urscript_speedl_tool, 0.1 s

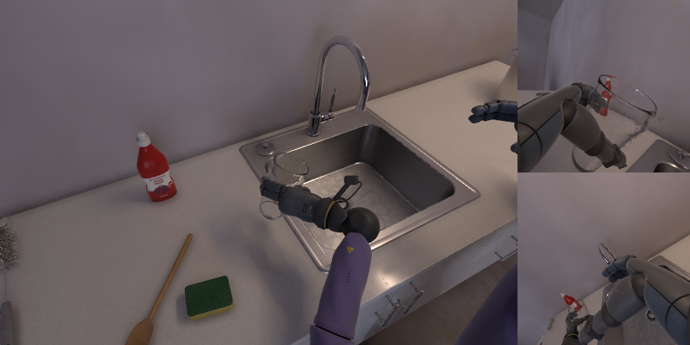R 421 345 441, -97 17 -15, -15 2 99, 83, tips 17 -11 104, 26 92 107, 7 92 107. L 40 530 479, -32 48 82, 92 35 15, 74, tips 15 7 105, 26 -83 108, 7 -83 108. Camera 667, -2 71 70, 100 3 0

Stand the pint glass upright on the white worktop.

speedl(in_tool([0.000, 0.000, 0.000, 0.00, 0.00, 0.00]), a=5) # right
rq_move(0) # right
set_thumb([0.000, 0.000, 0.000]) # right
set_index([0.000, 0.000, 0.000]) # right
set_middle([0.000, 0.000, 0.000]) # right
speedl(in_tool([-0.050, -0.111, -0.015, 0.13, 0.09, -0.65]), a=5) # left
rq_move(73) # left
set_thumb([0.000, 0.000, 0.000]) # left
set_index([0.000, 0.000, 0.000]) # left
set_middle([0.000, 0.000, 0.000]) # left
